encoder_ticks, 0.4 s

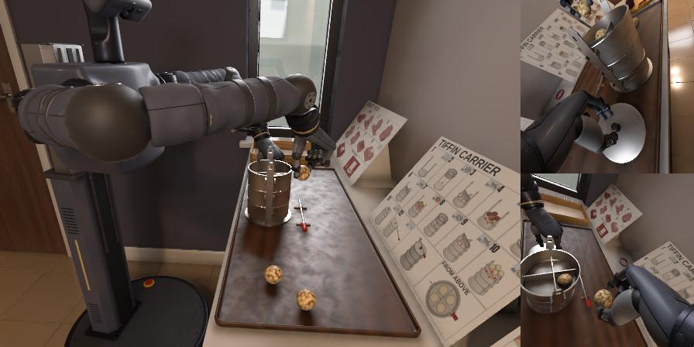R joints 99 37 -93 89 107 -55 -1, 574 -65 197, -12 10 -99, 60 80 0, 19, tips 15 23 124, 15 69 126, 7 44 66, -10 41 59, -21 41 54. L joints 102 65 -122 126 63 -36 31, 451 192 51, 0 0 -100, -75 67 0, 30, tips 15 -25 124, 24 -69 125, 6 -69 126, -10 -40 66, -21 -39 59. Torso joints 630. Base. Camera 574 -708 454, -15 91 -39, 98 18 3
3175,2471,988,3066,3261,1419,2041,19,15,23,124,15,69,126,7,44,66,-10,41,59,-21,41,54,3211,2790,665,3480,2763,1633,2399,30,15,-25,124,24,-69,125,6,-69,126,-10,-40,66,-21,-39,59,630,0,0,2048

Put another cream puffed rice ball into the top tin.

3228,2408,955,3188,3176,1468,2262,4,15,29,123,16,63,125,7,44,66,-10,41,59,-21,40,54,3213,2790,666,3481,2765,1632,2398,30,15,-24,124,24,-69,125,6,-69,126,-10,-40,66,-21,-39,59,629,0,0,2048
